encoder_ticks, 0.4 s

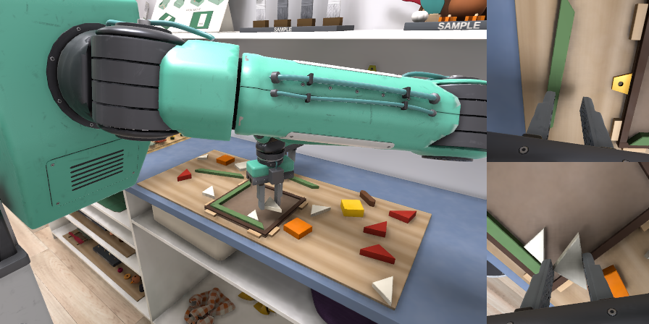R joints 78 51 -103 125 71 -76 20, 433 -202 63, 0 0 -100, 85 -53 0, 35. L joints 74 -7 -89 50 -104 83 -41, 662 -121 53, -1 0 -100, -99 15 1, 31. Torso joints 667. Base. Camera -138 -569 484, 72 57 -41, 61 -79 -2
2937,2624,875,3468,2851,1180,2271,35,2890,1964,1039,2614,864,2989,1584,31,667,0,0,2048

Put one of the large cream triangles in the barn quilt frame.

2912,2482,891,3435,2839,1149,2469,26,2889,1939,1039,2541,866,2974,1531,31,667,0,0,2048
